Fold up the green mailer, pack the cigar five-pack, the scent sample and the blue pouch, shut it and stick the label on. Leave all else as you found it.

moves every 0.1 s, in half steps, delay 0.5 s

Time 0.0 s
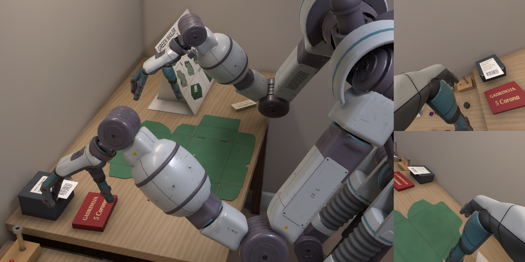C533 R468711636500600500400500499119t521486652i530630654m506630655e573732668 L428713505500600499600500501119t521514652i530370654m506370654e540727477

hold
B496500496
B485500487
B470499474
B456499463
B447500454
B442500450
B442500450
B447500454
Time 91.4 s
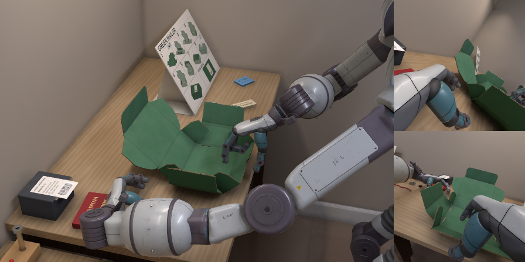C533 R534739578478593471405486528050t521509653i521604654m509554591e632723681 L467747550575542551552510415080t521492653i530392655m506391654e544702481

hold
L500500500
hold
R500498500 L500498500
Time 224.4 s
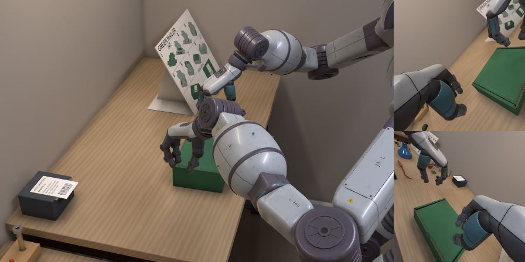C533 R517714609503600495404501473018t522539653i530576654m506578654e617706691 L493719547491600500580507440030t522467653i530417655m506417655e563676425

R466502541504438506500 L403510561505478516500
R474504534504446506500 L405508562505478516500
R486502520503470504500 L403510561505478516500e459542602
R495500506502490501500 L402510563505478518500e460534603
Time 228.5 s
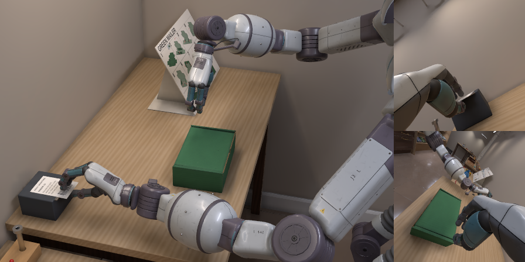C533 R503714626496600502462500407022t521537653i530579654m506579655e607692697 L413736542418553520551585487013t521460653i530427655m506425655e559708459

Lt500494498i499506498m500500499
Lm500499499
Li500505498
hold
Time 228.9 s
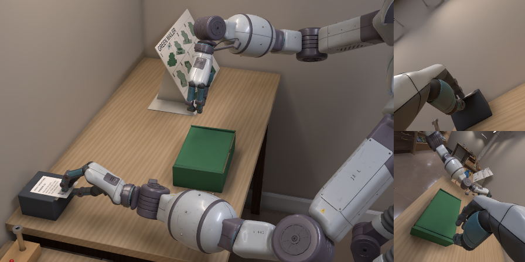C533 R503714626496600502462500407022t521537653i530579654m506579655e607692697 L413736542417553520551585487002t522455654i530433655m506431655e559708459

Lm500501500
hold
L500494500
L498478499e494488490
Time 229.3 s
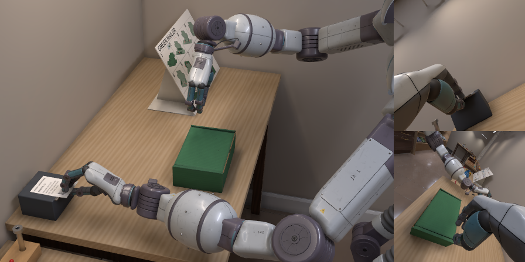C533 R503714626496600502462500407022t521537653i530579654m506579655e607692697 L413736542417553520551585487001t521454653i530434655m506432654e559708459

L498466499e492482485
L500460500
L503456499
L503446499
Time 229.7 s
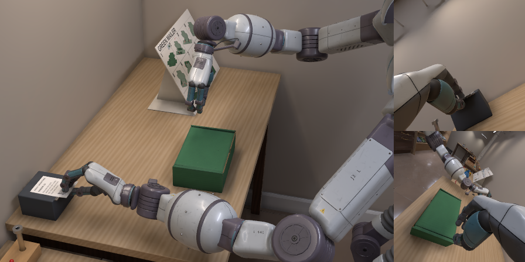C533 R503714626496600502462500407022t521537653i530579654m506579655e607692697 L413736542417553520551585487001t521454653i530434655m506432654e559708459

L509438500m500501499e494472472
L521432503e495466464
L544440515e503474462
L573462533e513490469
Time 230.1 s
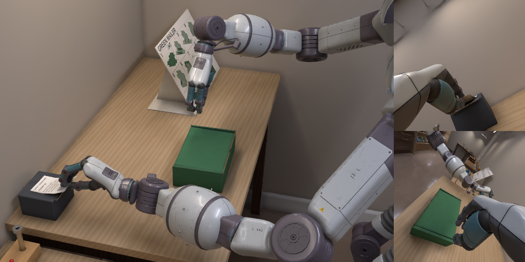C533 R503714626496600502462500407022t521537653i530579654m506579655e607692697 L413731543418553520551585487000t521452653i530436654m506432654e558706457

L592480545e522504477
L598488550e523510485
L602494555e522516491
L602496555500498500500e521520497
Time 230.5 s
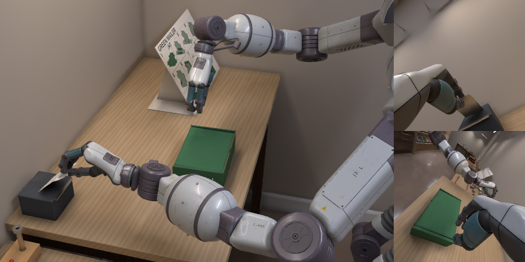C533 R503714626496600502462500407022t521537653i530579654m506579655e607692697 L415717543417553520551585487000t521452653i530436654m506432654e557700451

L601494554e520522505
L601494557e518526509
L603496557e517530515
L601496558e518534522
